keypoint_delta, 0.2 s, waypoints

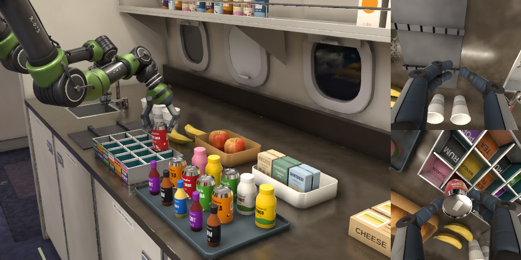R -123 454 1342, -1 100 0, -97 -1 23, 45, tips 0 -31 144, 12 31 146, -12 31 146. L -388 452 1712, 0 100 0, -52 0 85, 12, tips 0 15 145, 12 -14 147, -12 -14 146. Base. Camera 579, 0 32 95, 100 1 0

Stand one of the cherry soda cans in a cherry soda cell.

R500535500485500504513501497t500524492i500479495m500479495 L500500500498500504502500496t500500500i500500500m500500500 B500500500
